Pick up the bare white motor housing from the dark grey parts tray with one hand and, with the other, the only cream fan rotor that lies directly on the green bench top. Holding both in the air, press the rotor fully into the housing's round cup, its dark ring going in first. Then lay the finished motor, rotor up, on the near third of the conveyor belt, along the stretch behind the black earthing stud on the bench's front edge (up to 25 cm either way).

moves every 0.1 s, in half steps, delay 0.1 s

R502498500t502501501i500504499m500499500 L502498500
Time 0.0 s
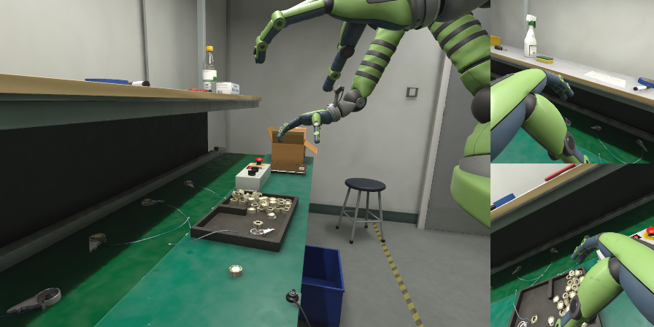C512 R544531481449560438424503565118t515472641i523610644m506610644e637416488 L521489363448567553584530545118t515527641i523390644m506390644e635406299

Rt499506502i501517494m500482500
Rt495505501i501517494
Rt492505501i501516494m502488503
Rt494505501i501508496m500483497
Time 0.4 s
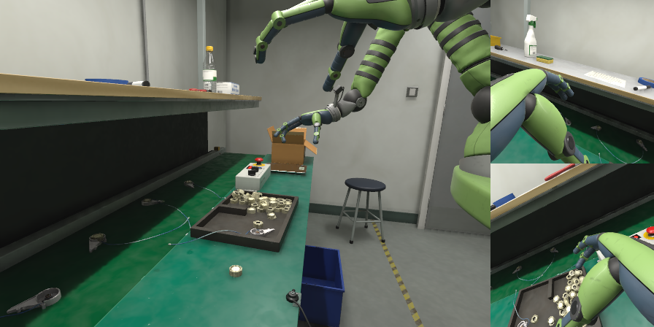C512 R544531481449560438424503565118t512478642i524627638m506594644e637416488 L521489363448567553584530545118t515527641i523390644m506390644e635406299

Rt497511504m498483498
Ri500501499m498483496
Rt501509503m499484495
Rt502512502m500484494
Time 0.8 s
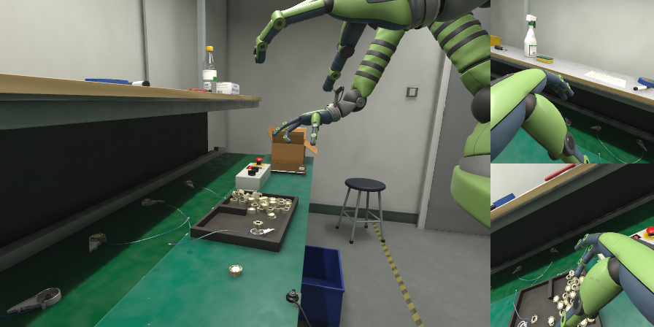C512 R544530481449560438424503565100t508488646i525633635m505573641e637416488 L521489363448567553584530545118t515527641i523390644m506390644e635406299

Rt502513502m500485493
Rt502513502m500486492
Rt501512502m500486492
Rt502512502m500487491
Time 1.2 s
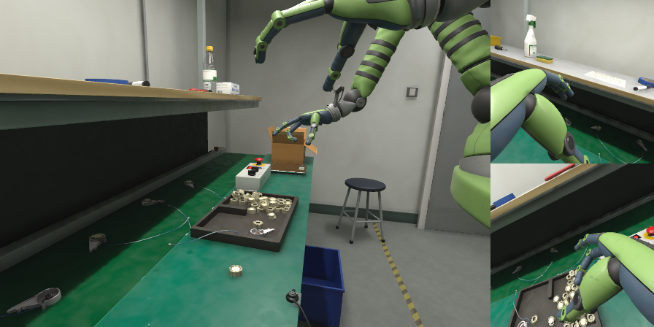C512 R544530481449560438424503565074t510504648i525633635m505553631e637416488 L521489363448567553584530545118t515527641i523390644m506390644e635406299

Rt502513501m500488490
Rt502515500m500489490
Rt502516499m500490489
Rt502516499m500491489
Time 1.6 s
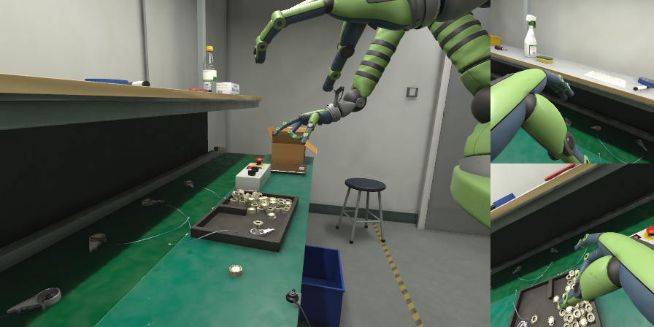C512 R544530481449560438424503565048t513522650i525633635m505537618e637416488 L521489363448567553584530545118t515527641i523390644m506390644e635406299

Rt502513499m500492488
R504496499t502511499m500492488
Rt501512499m500493488
Rt500509499m500494488
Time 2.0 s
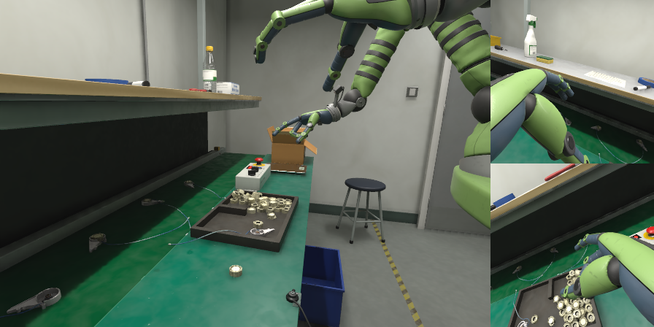C512 R544530481449560438424503565030t516535649i525633635m505528606e637416488 L521489363448567553584530545118t515527641i523390644m506390644e635406299

Rt500509499m500494488
Rt501512497m500495488
Rt501515496m500496488
Rt502518495m500499491
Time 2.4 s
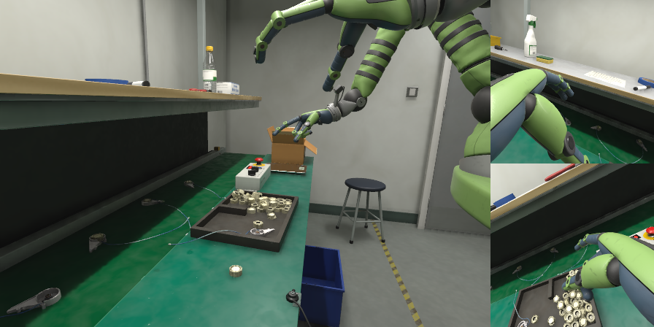C512 R544530481449560438424503565015t518547647i525633635m505522591e637416488 L521489363448567553584530545118t515527641i523390644m506390644e635406299

Rt503520493m500501493 Lt499496501i501486496m500511500
Rt503516494m500502495 Lt497496501m500518501
Rm500502495 Lt494495501m501516501
Rt501507497m500502496 Lt493495501m501515500
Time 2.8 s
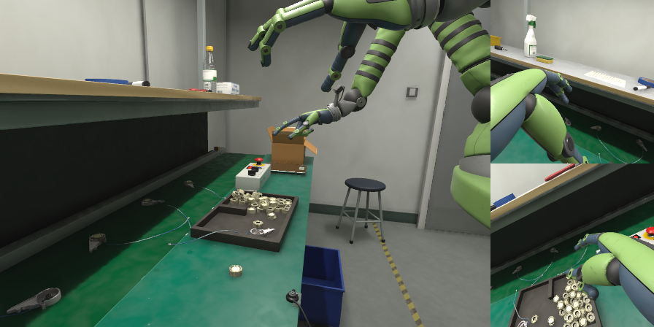C512 R544530481449560438424503565000t521569640i525633635m505523581e637416488 L521489363448567553584530545118t513524642i524377640m506404644e635406299

Rt501506497 Lt496488504m499517498
Rt500504499 Lt499491503m498517497
Rt500501500 Lt501491503m498516496
Lt501489503m499516495
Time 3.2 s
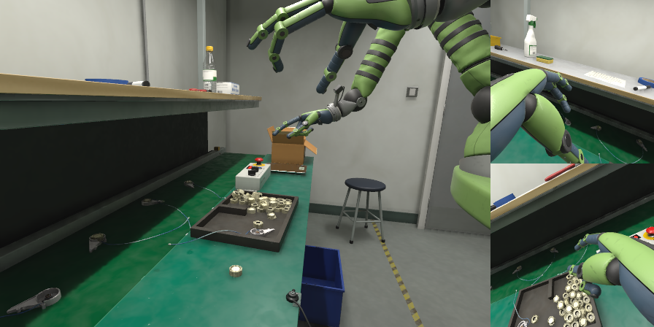C512 R544530481449560438424503565000t522575638i525633635m505525578e637416488 L521489363448567553584530545097t508513645i524376640m505425642e635406299

Rt500498501 Lt501488503m500515494
Rt499498501 Lt502486503m500515493
Lt502486502m500514492
Lt502486501m500513491
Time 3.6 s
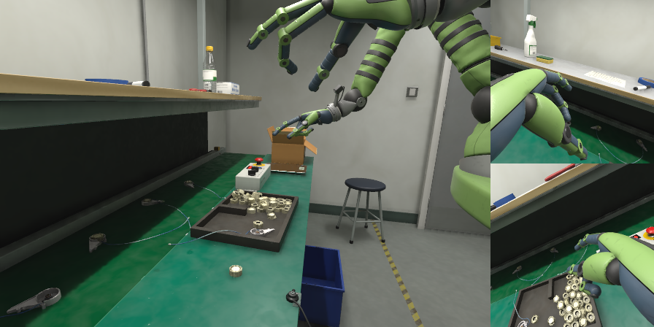C512 R544530481449560438424503565000t522573639i525633635m505525578e637416488 L521489363448567553584530545072t510498649i524376640m505446634e635406299

Lt503484501m500512491
Lt503480500m500512490
Lt504478499m501511489
Lt503479498m500510489
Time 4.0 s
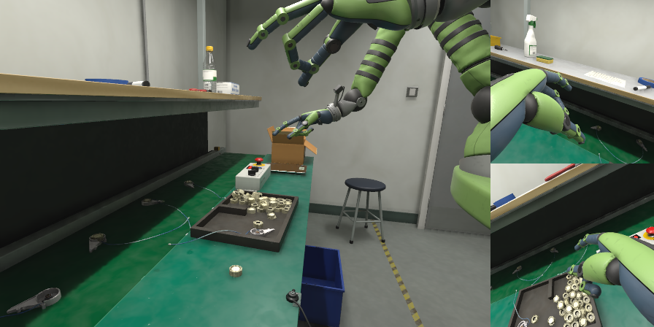C512 R544530481449560438424503565000t521573639i525633635m505525578e637416488 L521489363448567553584530545042t513476650i524376640m505462621e635406299

Lt503477497m500509489
L504498499t503476496m500509489
Lt503478495m500508488
Lt502483495m500507488
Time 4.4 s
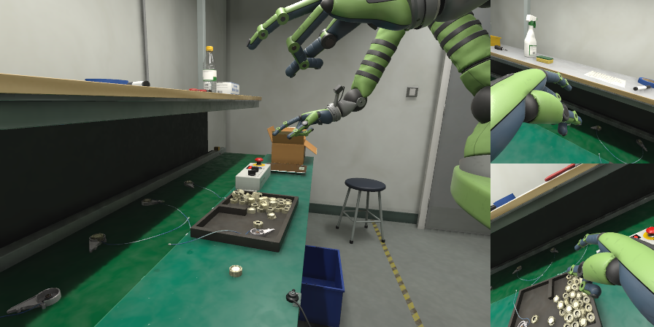C512 R544530481449560438424503565000t521573639i525633635m505525578e637416488 L521489363448567553584530545009t518448646i524376640m505473608e635406299

L504496497t502486495m500506488
Lt502489496m500505488
Lt501493497m500503490
L502498500m500500492
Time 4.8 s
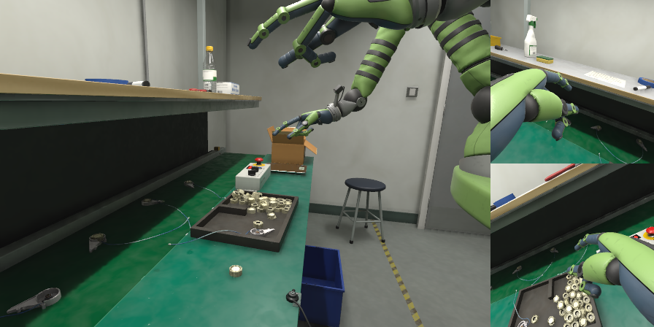C512 R544530481449560438424503565000t521573639i525633635m505525578e637416488 L521488363448567553584530545000t521431641i524376640m505480592e636406299

Lt500498499m500499494
R500502492500498498500 L500510500498502500500t500498499m500498495
R498506482501496496500 L496526499496504499500t500498499m500498495
R497512464502490491500 L489550498491506496500m500497495
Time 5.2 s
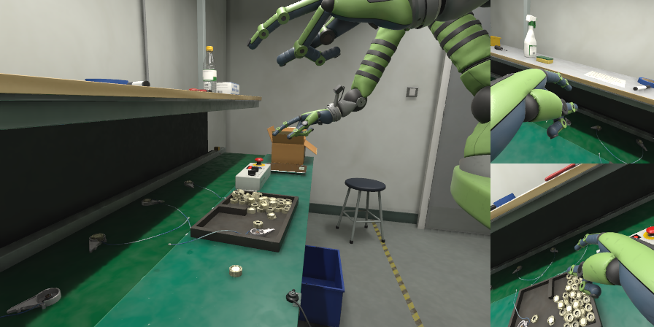C512 R544530481450560438424503565000t521573639i525633635m505525578e637416488 L521489363448567553584531544000t522428639i524376640m505479583e636406299

R493518448505486487500 L484574499487510495500m500497496
R490524433506480478500 L478596501480516492500m500498497
R486530421508474472500 L474616501473524489500
R485532417510468467500 L471622500469530486500
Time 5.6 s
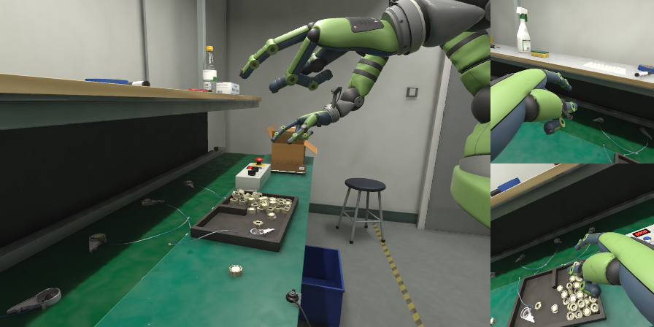C512 R543534473460565436419508559000t521573639i525633635m505525578e635416486 L518501363453572551588531537000t522427639i524376640m505475578e627406302

R485530419510466467500 L471618500464536485500
R487528425512466467500 L474610501465540487500
R488526431512468469500e463516489 L476598501467544488500
R487524437512470471500e452512465 L478590501470546492500
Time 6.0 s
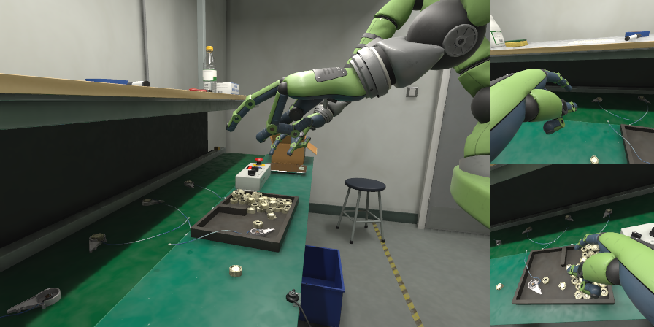C512 R542539460484574434413521544000t521573639i525633635m505525578e631418484 L514520363468584544595529514000t522427639i524376640m505475578e611409307

R485524438513472473500 L478586501470550494500
R486528431513472473500 L480586500469558498500
R488534423515472472500 L480588500466568503500
R491538416516476478500 L480586500465574509500
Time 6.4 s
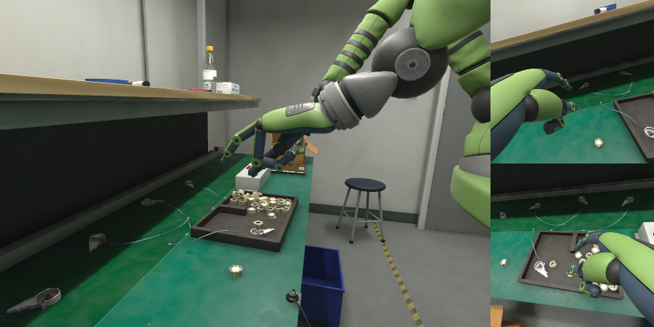C512 R541544450506578438411531532000t521573639i525633635m505525578e623419477 L511534363482592536595525482000t522427639i524376640m505475578e598415308

R492540414517484484500 L482580502466578515500
R494536424515496495500 L488562500471568516500
R498528441511504504500 L492544502477556515500
R501522455508510509500 L496530501482542514500
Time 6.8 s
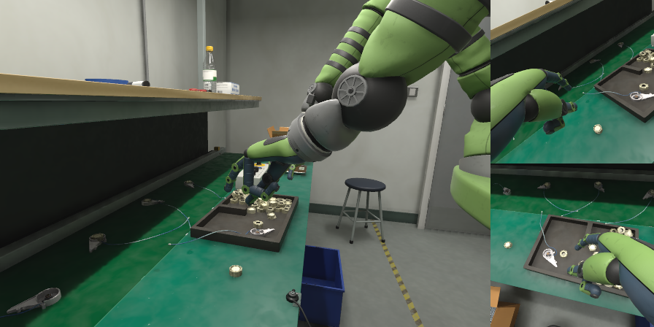C512 R540550438517582446411536527000t521573639i525633635m505525578e614421462 L509547362488596525579524443000t522427639i524376640m505475578e586425301

R505518466506514511500 L498524502486534513500
R506520468506514511500 L499522504488532513500
R508518472506516511500e500538616 L498520502488532513500
R507516474505518513500 L499522504486534513500
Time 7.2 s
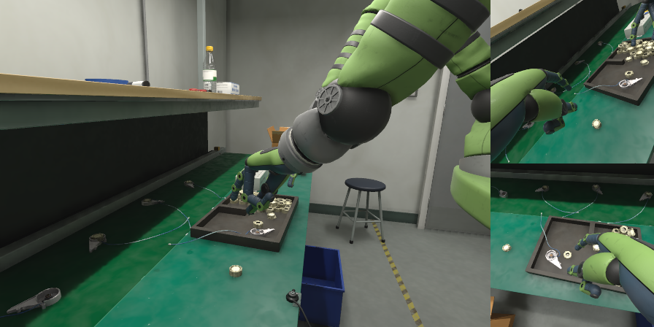C512 R540554432509585448411530535000t521573639i525633635m505525578e613423467 L508551362486597520564524427000t522427639i524376640m505475578e582430298

R505510474504522518500 L498524502485536515500
R502510471504524522500 L498524502483538518500
R504512469503528526500 L498528502482544520500
R505516464504534530500 L500532502477552525500
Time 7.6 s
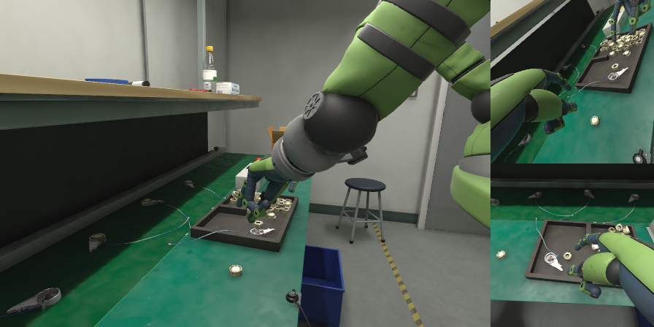C512 R539557428496587451414522546000t521573639i525633635m505525578e612431485 L507555362481597515547522414000t522427639i524376640m505475578e579433298

R507520464503538532500 L500536502474556530500
R505520466502536530500 L501532504475552530500
R506516472501530524500 L500526502479544525500
R506512478500524518500 L500518500484532520500
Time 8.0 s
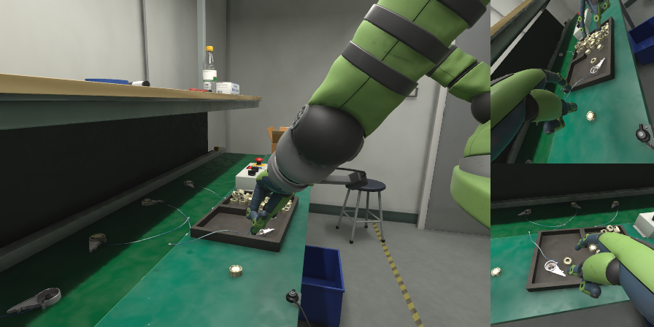C512 R539560423473586455422508562000t521573639i525633635m505525578e606439488 L506560362470595509518515403000t522427639i524376640m505475578e575436300

R505510487501518514500 L502512502488524513500
L502506502
hold
hold
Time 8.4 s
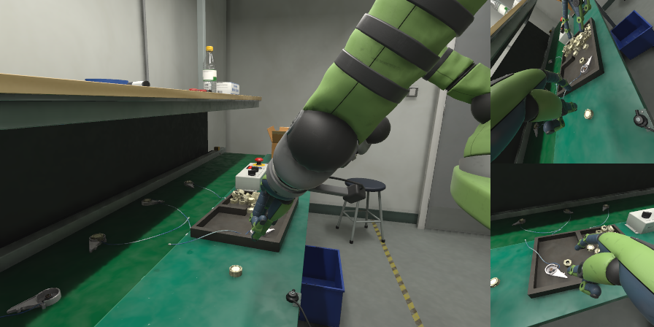C512 R539562421463583459427502569000t521573639i525633635m505525578e600444485 L505562362464593508504510401000t522427639i524376640m505475578e574437301

R502498500
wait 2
R481506486 L486508503
R459514470 L469522506
R430534449500502498500 L453548510500500502500
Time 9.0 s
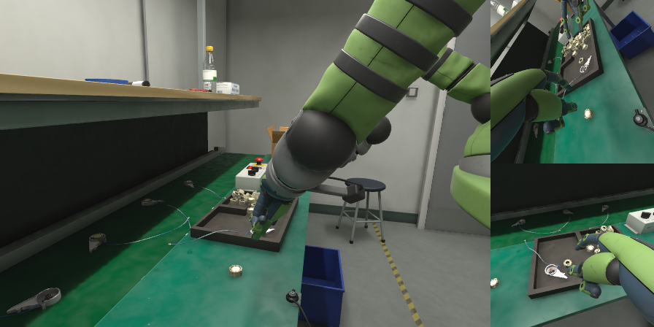C512 R538562421463583459428502569000t521573639i525633635m505525578e599445485 L505562362464593508504510401000t522427639i524376640m505475578e573438302

R414550440500504498500 L449568511
R421568445500506498500 L461578510e446578497
R440578455500506500500 L475578505e455576489
R466576472 L488568502
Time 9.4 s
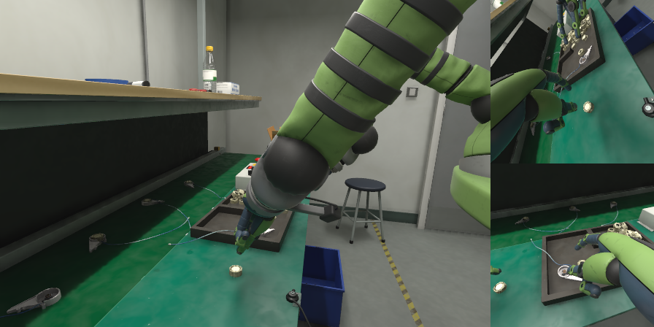C512 R526568412463584459429503570000t521573639i525633635m505525578e591453477 L498571364464593508503510401000t522427639i524376640m505475578e566446304

R483566485 L496554501
R493550495 L500540502
R500538498 L500528502
R502528502 L502520502
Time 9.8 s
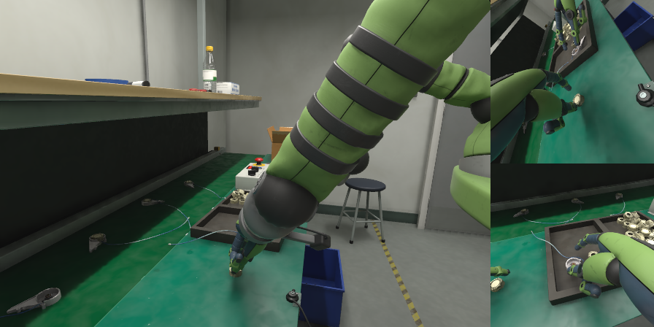C512 R522580409462584460430502571000t521573639i525633635m505525578e584463473 L496581364464593508504510401000t522427639i524376640m505475578e561455301

R502520502 L502514502
hold
hold
R502502502t501502499 Lt500499500
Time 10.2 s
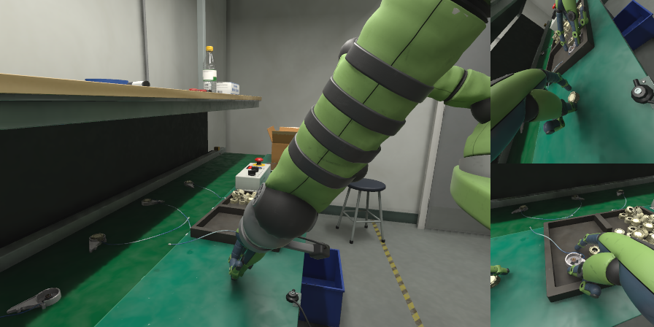C512 R521583409462583460430502571000t521573639i525633635m505525578e583467472 L496584364464593508504510401000t522427639i524376640m505475578e560458301

Rt501505497 Lt501496498
Lt501497498
Rt500503498 Lt501497498
Rt500499501 Lt500501500
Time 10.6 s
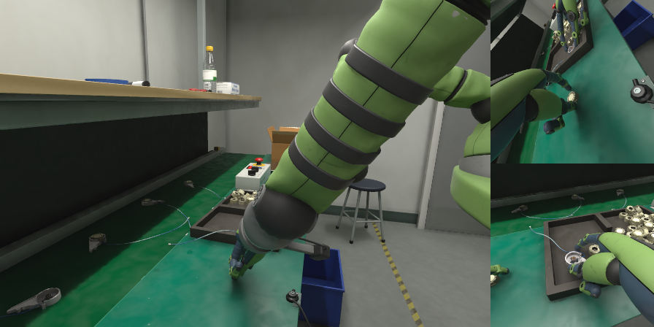C512 R522584409462584460430502571000t523578636i525633635m505525578e583467472 L496585364464593508504510401000t522424637i524376640m505475578e560458301

Rt499497502
Rt499497502 Lt499501501
R502496502t499496501 L502496502
Lt500501501
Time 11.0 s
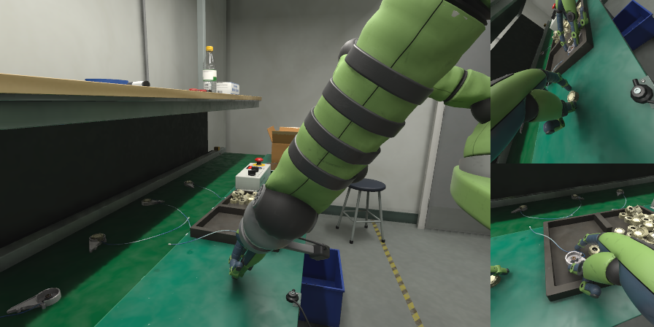C512 R521584409462583460430502571000t522576637i525633635m505525578e583467472 L496584364464593508504510401000t522424637i524376640m505475578e560458301

R502498502t500499500 Lt500502501
Rt500503499
hold
Rt500501500
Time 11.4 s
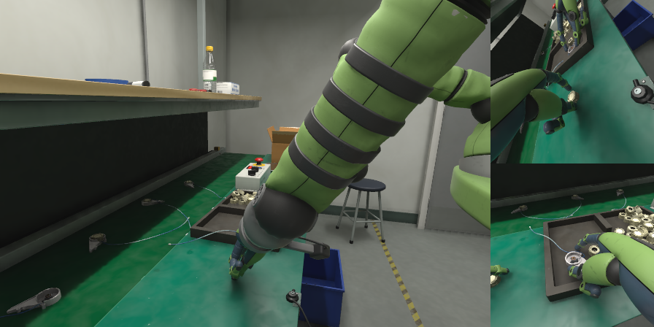C512 R522584409462584460430502571000t522575637i525633635m505524578e583467472 L496584364464593508504510401000t522426638i524376640m505475578e560458301

Rt500498501
Rt500497501i499483507
hold
Rt500499500i499486505
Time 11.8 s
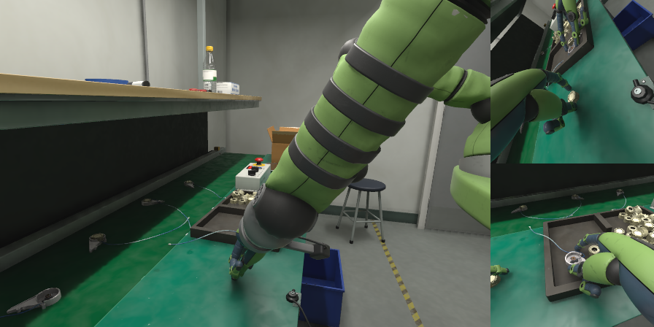C512 R522584409462584460430502571000t522575637i524628637m505525578e583467472 L496584364464593508504510401000t522426638i524376640m505475578e560458301

Rt500504499i499487505
Rt500504499i499485505
Rt499504498i498483504
Rt499503498i498483504
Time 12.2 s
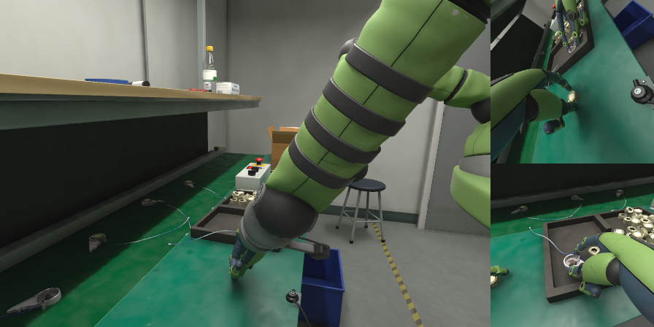C512 R521583409462583460430502571000t522572639i524617642m505525578e583467472 L496584364464593508504510401000t522426638i524376640m505475578e560458301

Rt499506496i498484503
Rt499504498i499484503
hold
hold
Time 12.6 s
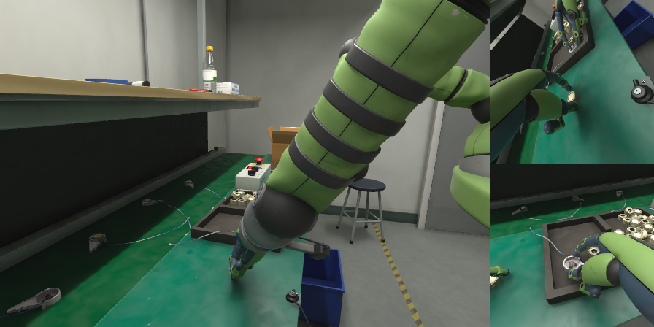C512 R521583409462583460430502571000t520569640i523614643m505524578e583466472 L496584364464593508504510401000t522426638i524376640m505475578e560458301

Li499513504
hold
Li499511503
Li500507501
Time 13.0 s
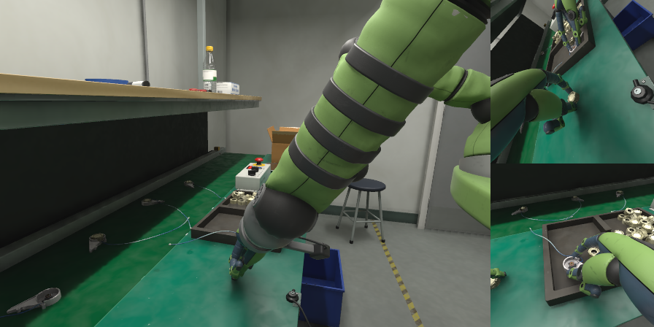C512 R521583409462583460430502571000t520568641i523613643m505524578e583466472 L496584364464593508504510401000t522426638i523386643m505475578e560458301

Lt500496498i500507501
Lt500497498i500508500
Li500508500
Li499510501
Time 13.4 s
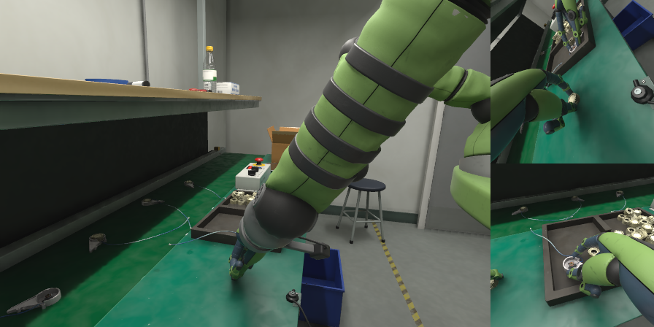C512 R521583409462583460430502571000t520568641i523613643m505524578e583466472 L496584364464593508504510401000t521427639i523391643m505475578e560458301

Li499511501
Li498511502
hold
L500500500498498500500
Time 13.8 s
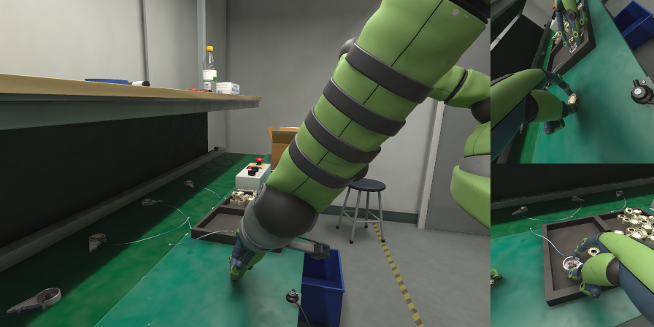C512 R521583409462583460430502571000t520568641i523613643m505524578e583466472 L496584364464593508504510401000t521429639i523393643m505475578e560458301

hold
hold
L502500502t501496499i502499501
hold
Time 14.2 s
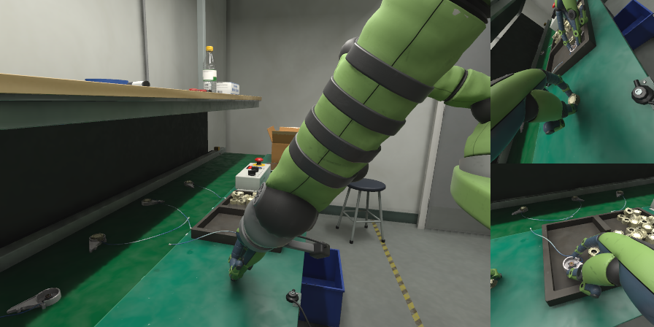C512 R521583409462583460430502571000t520568641i523613643m505524578e583466472 L496584364464593507504509401000t521429639i522393643m505475578e560458301

Li502501501
Lt501497498i501504501
R502502502 L502498502i500507501
R502494502 L502492502t501497498i498510501
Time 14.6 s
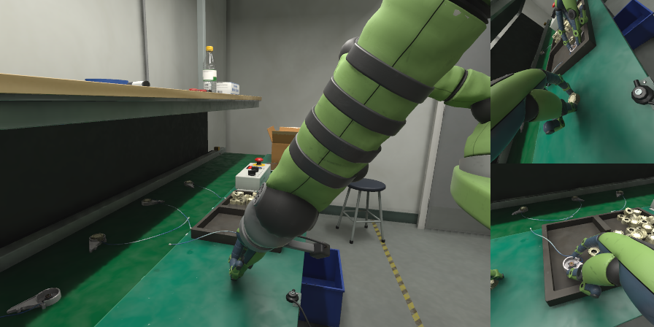C512 R521583409462583460430502571000t520568641i523613643m505524578e583466472 L496584364463593507504509401000t521427639i525390644m505475578e560458300

R502480500 L502482500i497510501
R502460498e511474506 L502470500t501496499i496510501
R501442494500498500500e518460509 L502458502500502500500t501496499i497510501
R500436498500486500500 L503442504500504500500t500496498
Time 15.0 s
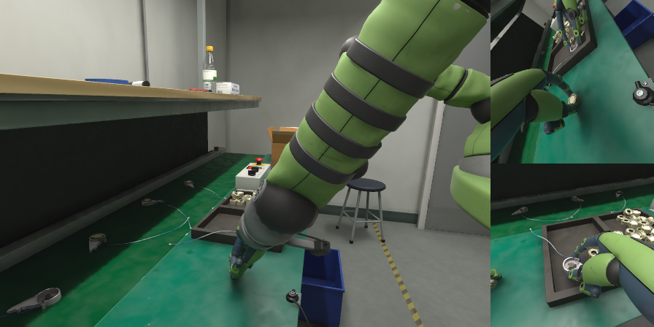C512 R521581409462584460430502571000t519566642i523611644m505524578e584465472 L496583364464593507504509401000t522429640i522393644m505475578e561456301

R500438502500472500500 L503428505500506500500
R499446506500458500500 L504416507502512500500
R500454508500452500500 L506408511502518500500
R500462508500448500500 L505410513504524499500
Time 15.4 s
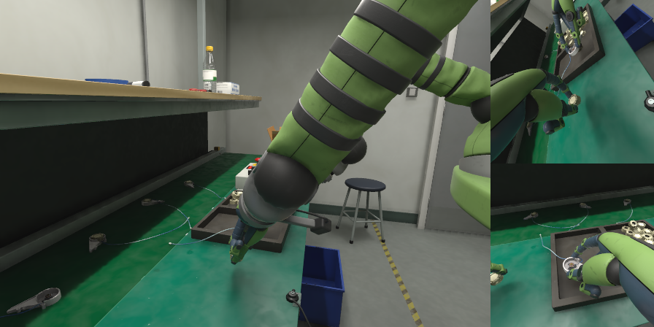C512 R521572408467584456423502563000t519566642i523611644m505524578e588457476 L496573365464593508502510400000t521430640i520395644m505475578e564448305

R497466507500448500500 L506414517504528499500
R495470507500448500500 L504424522504530499500
R493474506498448500500 L506434527504532499500
R491478504498446500500 L505446532504532499500
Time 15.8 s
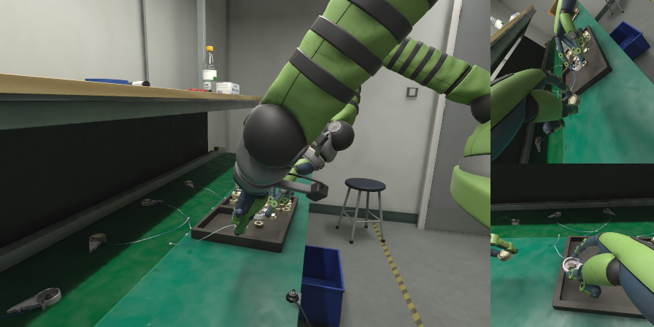C512 R521566409480584449408502540000t519566642i523611644m505524578e594452483 L497560367466593515488512401000t521430640i520395644m505475578e569440310

R486478501498446500500 L504456540504532499500e494500522
R483480497500448500500 L506468550504532499500e487510525
R482482493500450500500 L506478560504532499500e481516528
R482486491500454500500 L506490566502526500500e478520533
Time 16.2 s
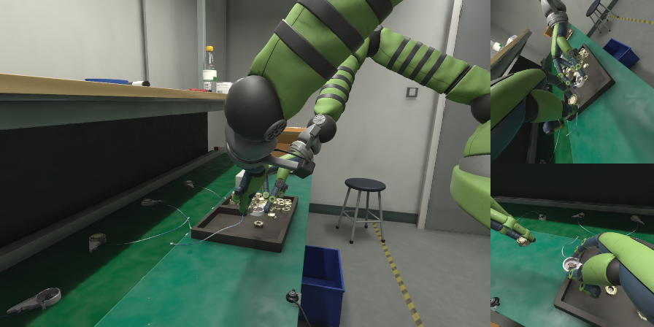C512 R520563409496584445401502512000t519566642i523611644m505524578e596452488 L497552373469592523471514405000t521430640i520395644m505475578e569438314

R483488489498462500500 L506502566
R485490487498470500500 L506510558
R487492488498478500500 L503512546500504500500
R492496489 L503512534
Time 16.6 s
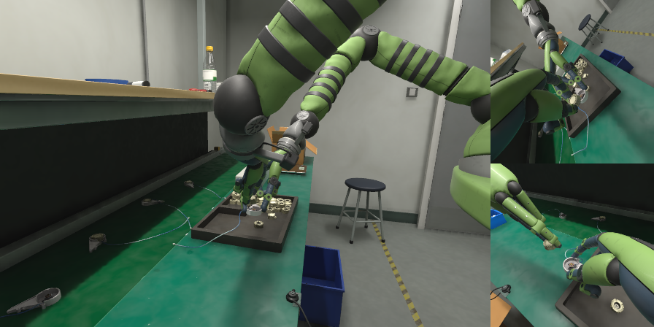C512 R518561407508583445401503489000t519566642i523611644m505524578e595455489 L498552384472592527461515409000t521430640i520395644m505475578e566441318

L503510524
L503506516
R502496500
hold
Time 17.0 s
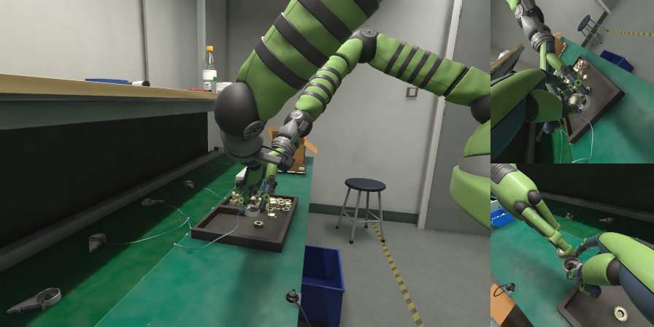C512 R517561406511583446401503484000t519566642i523611644m505524578e594456489 L498554388473592527460515410000t521430640i520395644m505475578e564442321

hold
L502498500
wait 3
R502500500
hold
hold
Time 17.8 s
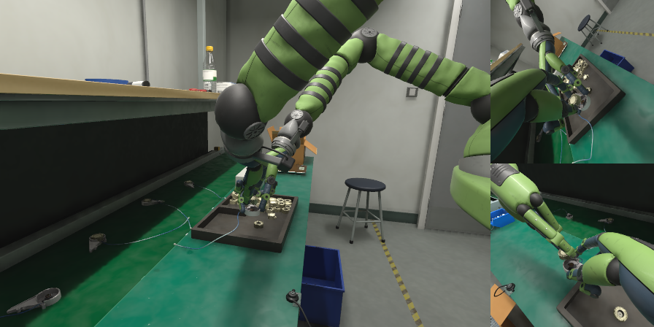C512 R517561406511583446401502484000t519566642i523611644m505524578e594456489 L498554388473592527460515410000t521430640i520395644m505475578e564443321

L503504505
R502498500 L503510514
L504518520
L504520520
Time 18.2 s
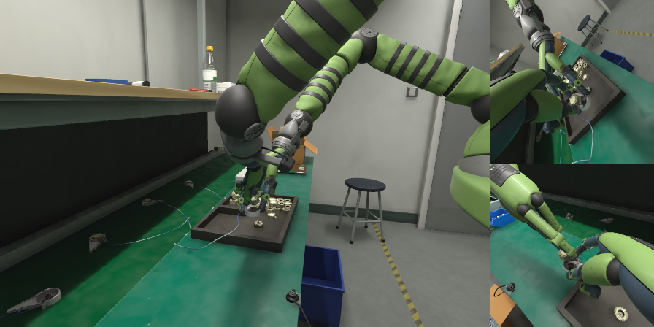C512 R517561406511583446401502484000t519566642i523611644m505524578e594456489 L498555389473592527460515410000t521430640i520395644m505475578e564443321

L505520513
L504516507
L502512502
L502510500
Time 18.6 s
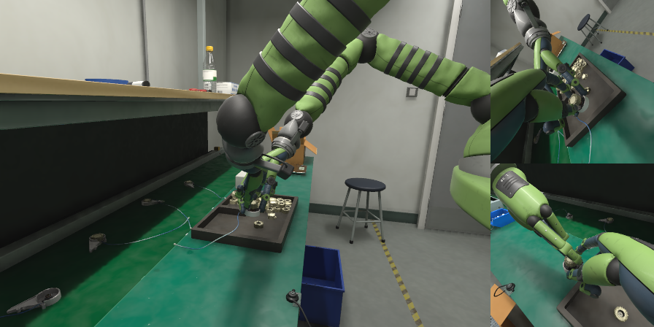C512 R517561406511583446401502484000t519566642i523611644m505524578e594456489 L499558392473592527460515410000t521430640i520395644m505475578e562445323

hold
hold
hold
hold
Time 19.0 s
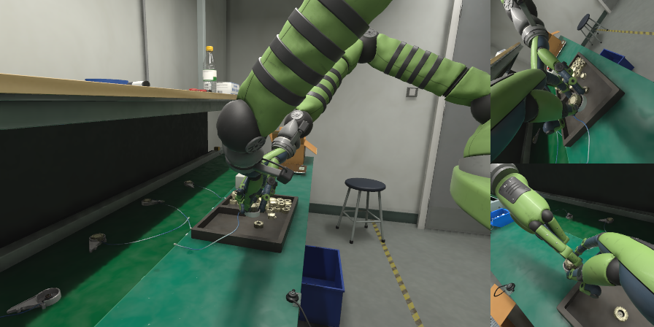C512 R517561406511583446401503484000t519566642i523611644m505524578e594456489 L499559392473592527460515410000t521430640i520395644m505475578e562446323

Lt495526508i505496500
Lt493533509i508494500
Lt493533507i507493499
Lt499504501i500499500
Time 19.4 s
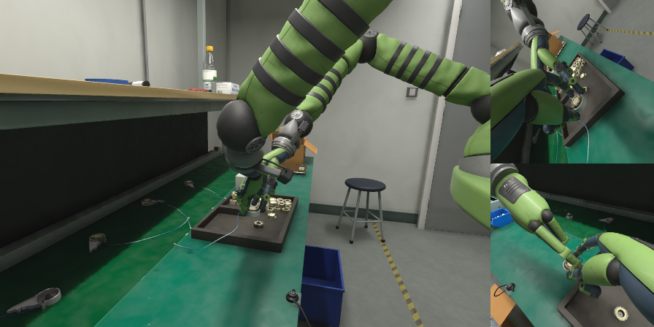C512 R517561406511583446401503484000t519566642i523611644m505524578e594456489 L499559392473592527460515410000t518449646i525392644m505476578e562446323

Lt500494499i496503500
Lt500493498
Lt501491497i498502500
Lt501489496
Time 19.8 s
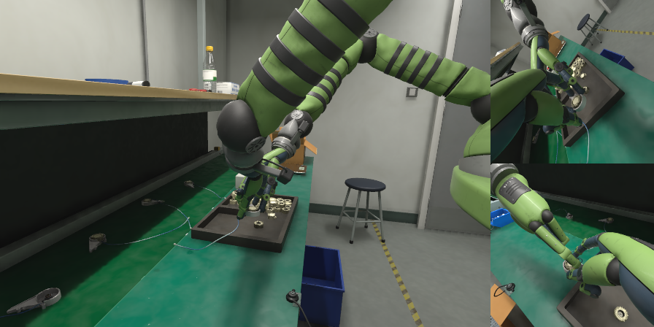C512 R517561406511583446401502484000t519566642i523611644m505524578e594456489 L499559392473592527460515410005t518453648i524392644m505475578e562446323

Lt501487496
Lt501491497
hold
hold
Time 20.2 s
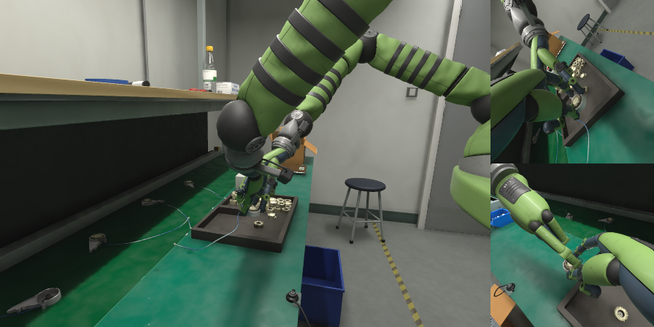C512 R517561406511583446401502484000t519566642i523611644m505524578e594456489 L499559392473592527460515410000t519441643i523393644m505475578e562446323

L502494498
L501490494t501495498
L497488484t500496499
L496490478t500496499
